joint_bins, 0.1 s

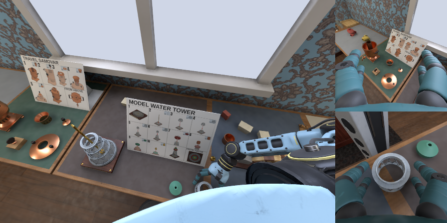R joints 22 74 -88 106 118 -44 -36, 135 -205 35, -38 67 -64, 87 50 0, 85, tips 19 -50 131, 19 51 131, -19 51 131, -19 -52 131. L joints -10 51 51 127 56 -73 102, 470 500 509, 91 16 -38, 17 -98 0, 112, tips 19 66 131, 19 -66 131, -19 -66 131, -19 66 131. Torso joints 793. Base. Head -18 54. Camera 121 -22 723, 56 -18 -81, -31 -95 0

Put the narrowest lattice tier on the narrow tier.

129 128 126 127 129 129 127 176 128 132 129 128 123 129 128 122 129 128 134 128 128 128 128 128 128 128 128 255 128 128 128 128 128 128 128 128 128 128 128 128 128 128 128 128 128 128
